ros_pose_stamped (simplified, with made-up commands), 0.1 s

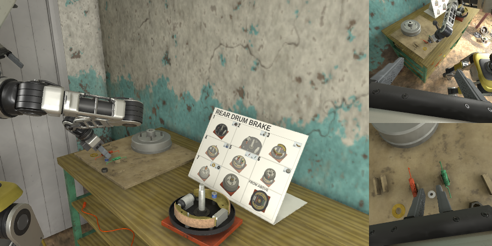R 376 -279 43, 39 -40 -83, -71 -71 0, 24. L 411 123 389, -7 -77 -64, -98 16 -9, 110. Base. Camera -826 -841 631, 93 17 -34, 18 -98 -2
right_pose: {position: {x: 0.3761, y: -0.2794, z: 0.0431}, orientation: {x: 0.883, y: -0.366, z: 0.271, w: 0.114}}
right_gripper: {position: 0.0245}
left_pose: {position: {x: 0.4112, y: 0.1231, z: 0.3888}, orientation: {x: 0.572, y: -0.701, z: 0.305, w: 0.297}}
left_gripper: {position: 0.1100}
base: {forward: 0.0000, left: 0.0000, turn_left: 0.000}

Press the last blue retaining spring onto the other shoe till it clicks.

right_pose: {position: {x: 0.3761, y: -0.2794, z: 0.0371}, orientation: {x: 0.883, y: -0.366, z: 0.270, w: 0.113}}
left_pose: {position: {x: 0.4111, y: 0.1231, z: 0.3888}, orientation: {x: 0.572, y: -0.701, z: 0.305, w: 0.297}}
